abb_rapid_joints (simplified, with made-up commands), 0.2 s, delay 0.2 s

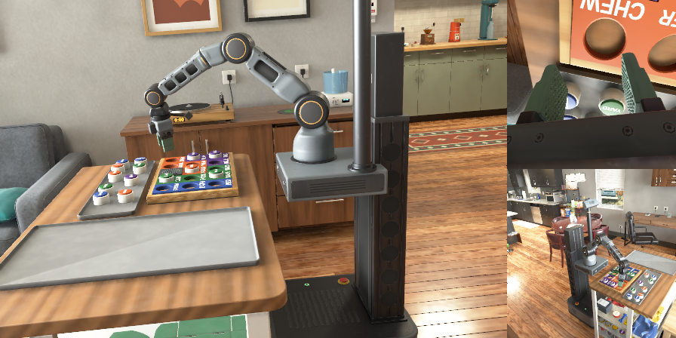R joints 14 41 80 -10 60 -29, 573 -158 889, -5 -15 -99, -35 93 -12, 58. Torso joints 440. Base. Camera 337 1562 1291, -4 -96 -29, -100 6 -7
MoveAbsJ [14.0,41.0,80.0,-10.3,60.4,-28.9], v10, fine, tool0;
g_MoveTo 58.3;
Set_torso [439.9];
Set_base [0.0,0.0,0.0];

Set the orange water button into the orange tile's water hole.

MoveAbsJ [9.0,48.3,67.5,-22.7,56.7,-63.6], v300, fine, tool0;
